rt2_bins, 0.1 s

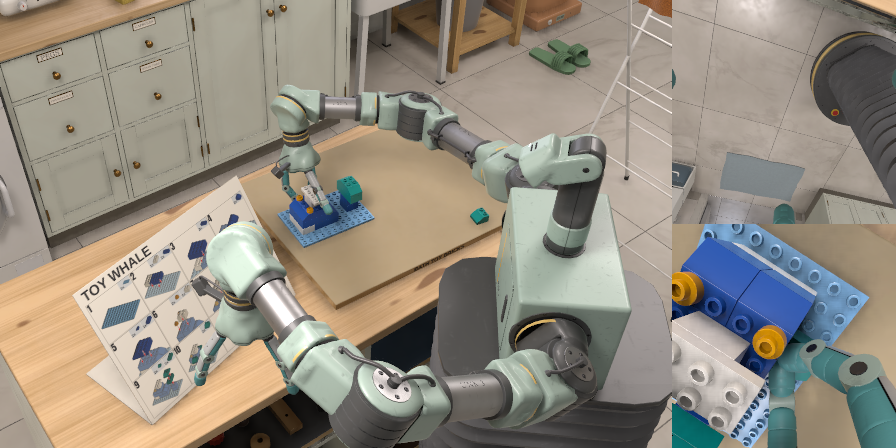R 511 -449 941, -13 22 -97, 57 -78 -25, 70, tips 0 -118 122, 5 1 144, -6 1 145. L 505 222 1199, 0 0 -100, 0 -100 0, 142, tips 0 82 147, 71 -41 147, -71 -41 147. Base. Camera 299 1016 2253, 7 -73 -68, -99 -10 1

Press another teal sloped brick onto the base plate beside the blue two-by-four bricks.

0 128 127 134 128 129 129 111 128 128 128 128 128 128 128 128 128 128 128 128 128 128 128 0 128 128 128 128 128 128 128 128 128 128 128 128
